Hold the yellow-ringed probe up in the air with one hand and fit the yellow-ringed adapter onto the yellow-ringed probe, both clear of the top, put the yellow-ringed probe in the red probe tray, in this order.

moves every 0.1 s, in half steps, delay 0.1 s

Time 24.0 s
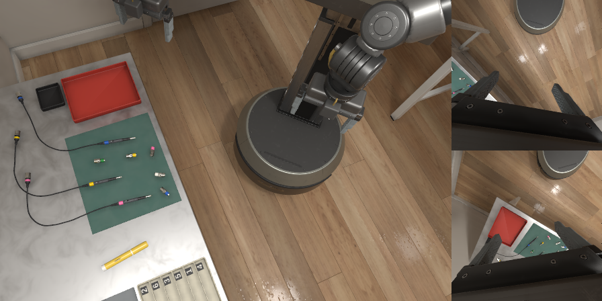C566 R468686407500600500593499462110e472591464 L571687350500600500593500463110e625580357

hold
R500504500 L500504500
R500516500e500516500 L500516500e500516500
R500534500e500534500 L500534500e500534500
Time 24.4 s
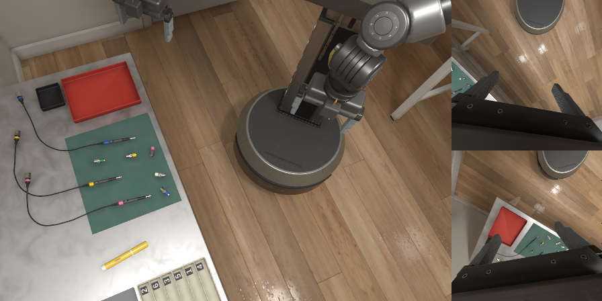C566 R468686407500600500593499462110e471592464 L571687350500600500593500463110e625581357

R502550501e500548500 L500550500e500548500
R501558498e496554498 L500560500e497554497
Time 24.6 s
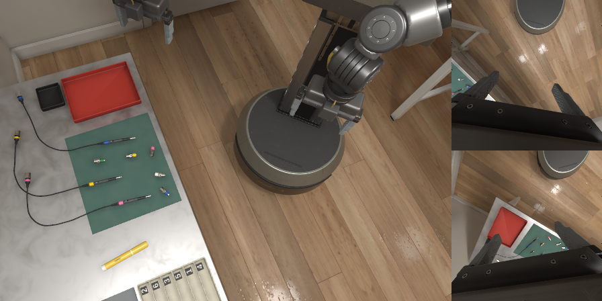C566 R468690407500600500593499462110e471597464 L571691351500600500593500463110e625585357

R500554500e496552498 L500554500e497552497
R500546500e498546499 L500546500e501546498
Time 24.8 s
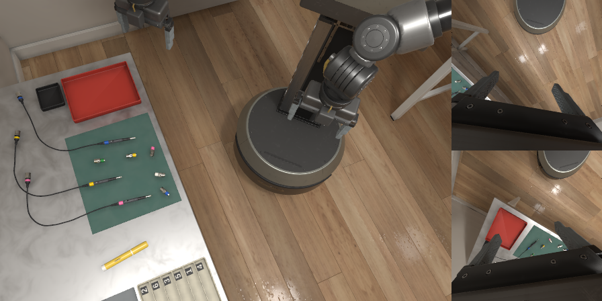C566 R468696407501600500593499462110e471602464 L571697351500600500593500463110e624591357

R500542500e500544500 L500542500e502544501
R502544501e500546500 L502544501e502546501
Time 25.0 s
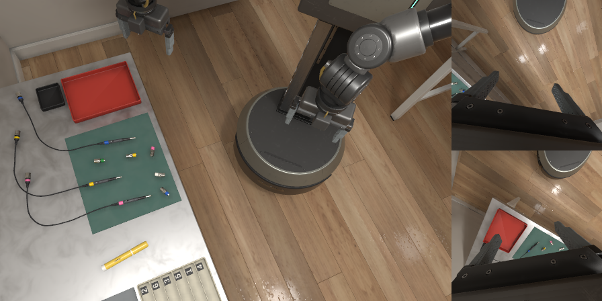C566 R468699407501600500593499462110e471604464 L570700350500600500593500463110e624593357

R502546501e500548500 L503546499e500546500
R500544500e500544500 L501544498e502544501
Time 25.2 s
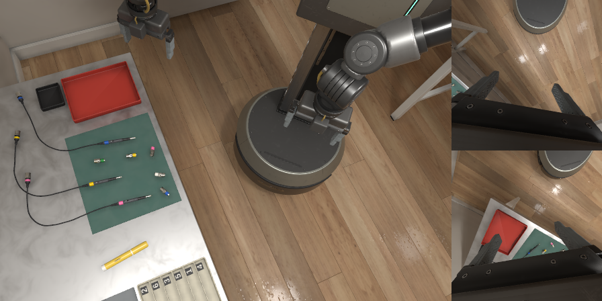C566 R468705407500600500593499462110e471611464 L571706351500600500593500463110e624599357

R500536500e504540502 L500536500e503540503
R500520500e506526502 L499520502e505526504
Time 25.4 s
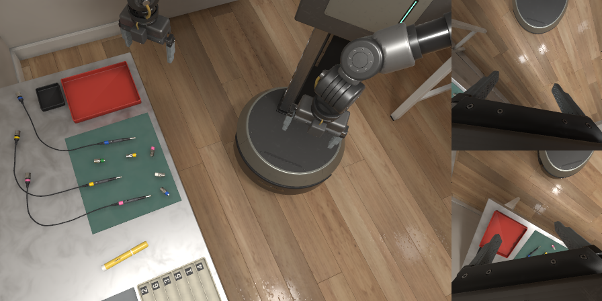C566 R468709407501600500593499462110e471615464 L571710350500600500593500463110e624604357

hold
hold
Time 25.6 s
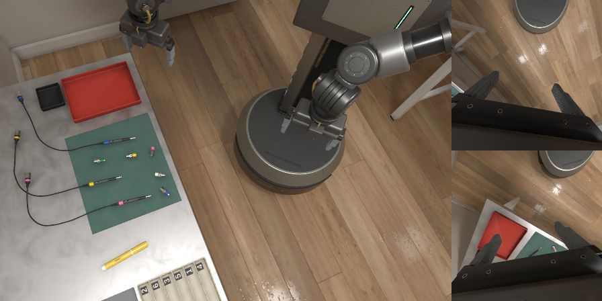C566 R468711407501600500593499462110e471616464 L570712350500600500593500463110e625605357

hold
hold
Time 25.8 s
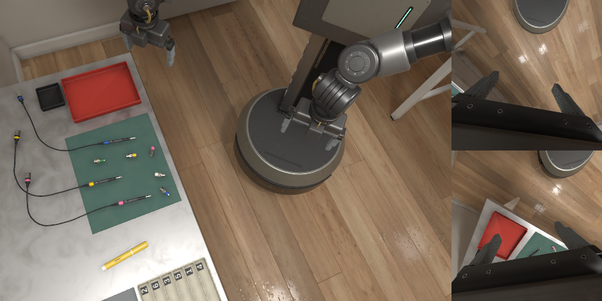C566 R468710407500600500593499462110e472616464 L571711351500600500593500463110e625605357

L501502498
R500502500498502499460
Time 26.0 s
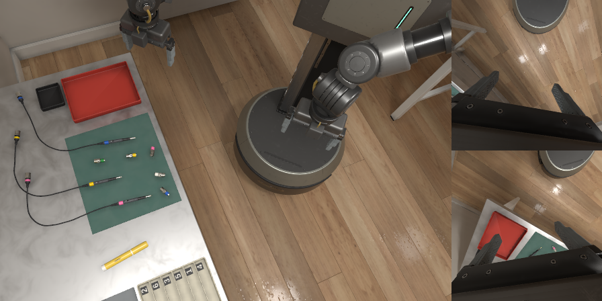C566 R468711407500600500593499462110e472616464 L570711350500600500593500463110e625605357

R503502499494504500460
R502504496486510498460
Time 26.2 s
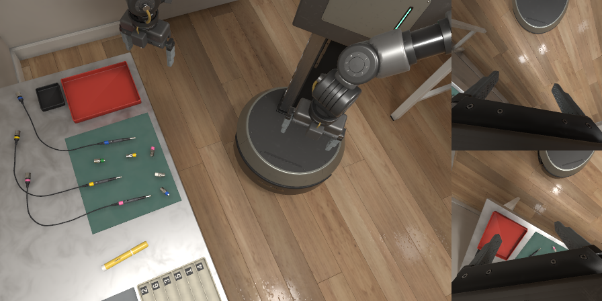C566 R468711407501600499593499462110e472616464 L571712350500600500593500463110e625605357

R500510494477518499460
R499514493468524498460
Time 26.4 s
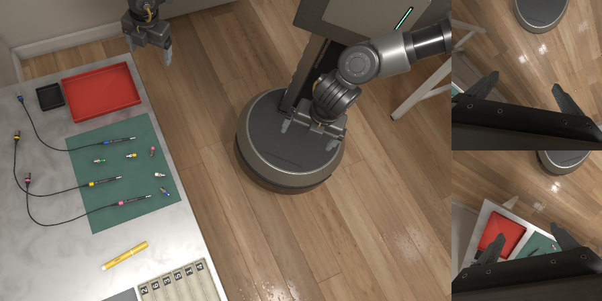C566 R469711406501600493591496458079e470620471 L571712350500600500593500463110e625605357

R500514494463526495460
R500512494462526493468
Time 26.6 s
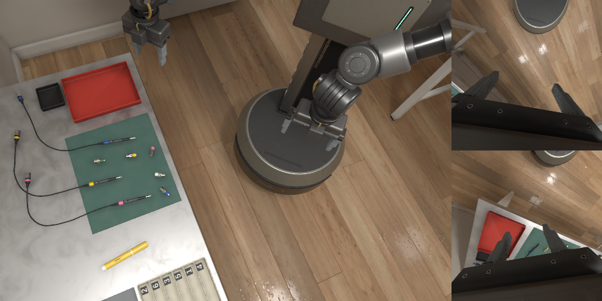C566 R468713406501598482587491452050e467628479 L571712350500600500593500463110e625605357

R501512492469522491500
R501510492474518494500e491590557
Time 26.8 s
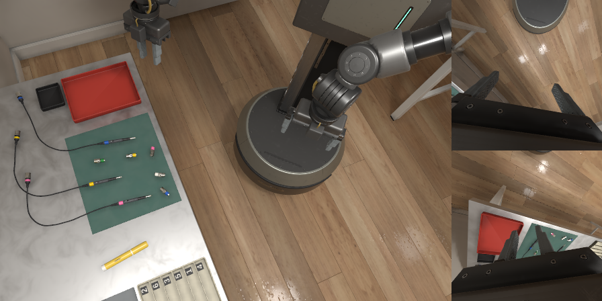C566 R468714405501595470582482446025e466639488 L571711350500600500593500463110e625605357

R501508492479516493500e501558550
R502508490475518492500e513524547
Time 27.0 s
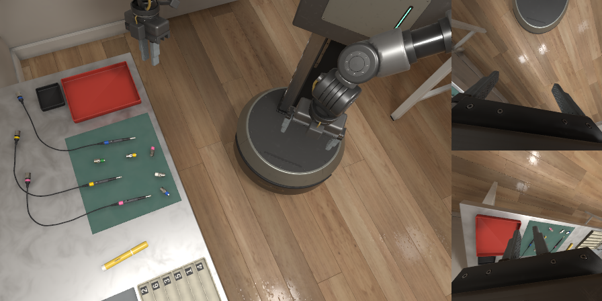C566 R468715404502593462579475443025e466646492 L570711350500600500593500463110e625605357

R502510490472520488500e521494552
R499512482475522487500e514496534
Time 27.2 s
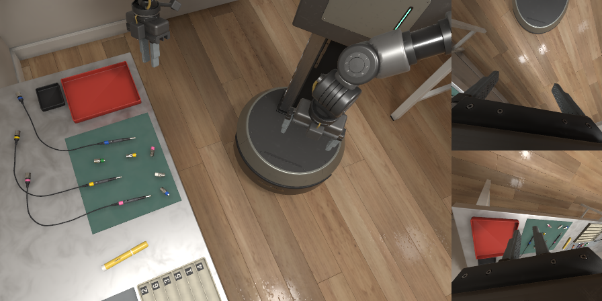C566 R468716403502589455574468441025e467646497 L571712350500600500593500463110e625605357

R494518467486524488500
R491522453496520488500
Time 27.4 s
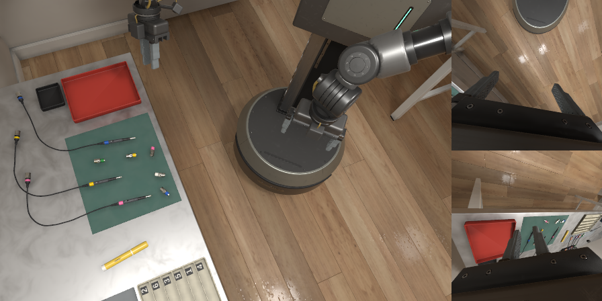C566 R468717401502585448568460438025e467648498 L571711351500600500593500463110e625605357

R490522450506516492500
R490518457511512494500
